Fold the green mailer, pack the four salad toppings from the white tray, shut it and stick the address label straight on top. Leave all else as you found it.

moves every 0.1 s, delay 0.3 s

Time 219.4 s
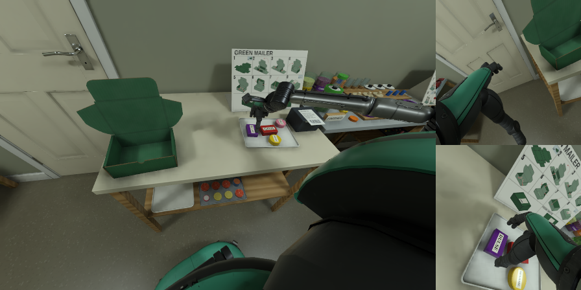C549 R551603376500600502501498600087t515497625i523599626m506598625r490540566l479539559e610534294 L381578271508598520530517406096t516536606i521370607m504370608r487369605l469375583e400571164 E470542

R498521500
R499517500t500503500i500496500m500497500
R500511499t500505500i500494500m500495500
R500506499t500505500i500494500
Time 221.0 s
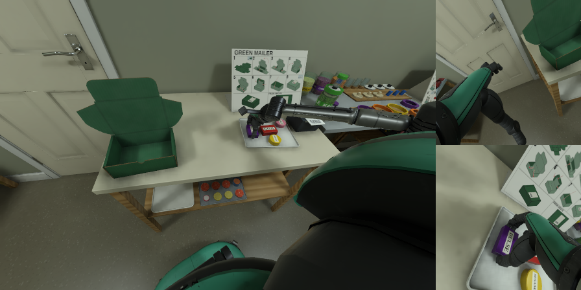C549 R550615377500600502500498600067t515504624i524586625m506586625r490540566l478539560e608539296 L381578271508598520530517406096t516536606i521370607m504370608r487369605l469375583e400571164 E470542

Ri499492500r500500497l500500498
Rt501513500r500500497l500500498
R500499500
R500496500m500495499r500501497l500501498
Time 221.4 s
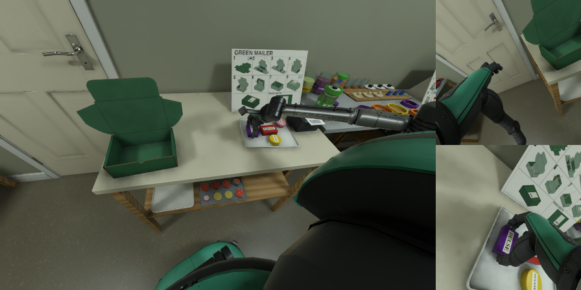C549 R550615377500600502500498600065t515506624i524585625m507586625r490540562l479540555e608539296 L381578271508598520530517406096t516536606i521370607m504370608r487369605l469375583e400571164 E470542

R500490500
R499483499
R497476498r499501498l500501498
R493467497
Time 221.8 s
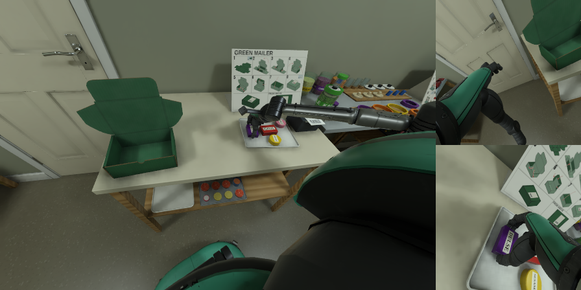C549 R550615377500600502500498600065t515506624i524585625m507585626r490540559l479540553e608539296 L381578271508598520530517406096t516536606i521370607m504370608r487369605l469375583e400571164 E470542

R486461495
R477461489r500502499
R468465484500499500500
R459472478500497500500
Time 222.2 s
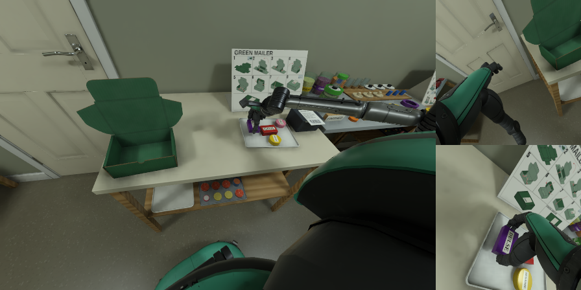C549 R548603376500600502500498600065t515506624i524585625m507585625r490541556l478541551e609535295 L381578271508598520530517406096t516536606i521370607m504370608r487369605l469375583e400571164 E470542

R452480473499496501500
R446489468499495501500e479525521
R442495464500494500500
R440498462500494500500
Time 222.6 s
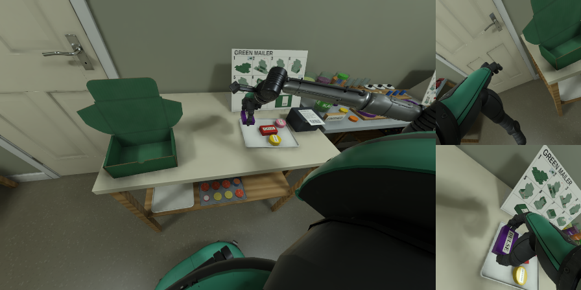C549 R536591370500600502498498600065t515506624i524585625m507585625r490543556l478541551e607538297 L381578271508598520530517406096t516536606i521370607m504370608r487369605l469375583e400571164 E470542

R439499461500494500500
R439499464500494500500
R439499467500494501500e445527522
R440499472500495500500e441520519
